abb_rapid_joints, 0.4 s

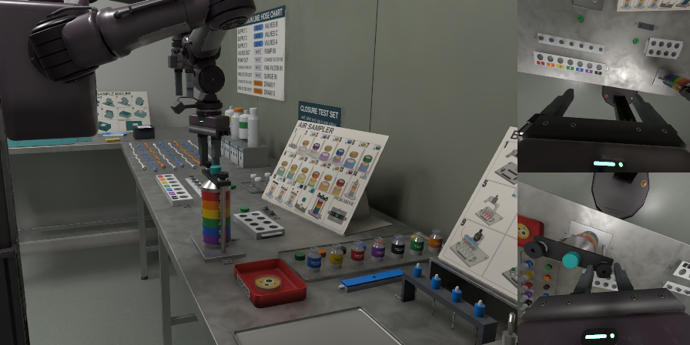R joints 110 24 -109 114 -73 12 160, 401 -57 210, 0 0 -100, -32 95 0, 37. L joints -22 138 34 113 -72 41 144, 435 271 366, 0 0 -100, 0 -100 0, 110. Torso joints 838. Base. Camera 22 -1150 454, 42 88 -23, 90 -43 1
T_ROB_R: MoveAbsJ [110.2,24.1,-108.8,114.2,-73.1,12.5,160.3], vmax, fine, tool0;
T_ROB_R: g_MoveTo 37.2;
T_ROB_L: MoveAbsJ [-21.7,138.3,33.9,113.2,-71.7,40.7,143.8], vmax, fine, tool0;
T_ROB_L: g_MoveTo 110.0;
Set_torso [838.3];
Set_base [0.0,0.0,0.0];

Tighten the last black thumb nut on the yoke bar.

T_ROB_R: MoveAbsJ [114.1,22.8,-112.6,114.6,-69.3,14.8,114.2], vmax, fine, tool0;
T_ROB_L: MoveAbsJ [-21.6,138.3,34.0,113.1,-71.8,40.9,143.7], vmax, fine, tool0;
Set_torso [837.1];
Set_base [-0.2,0.1,0.0];
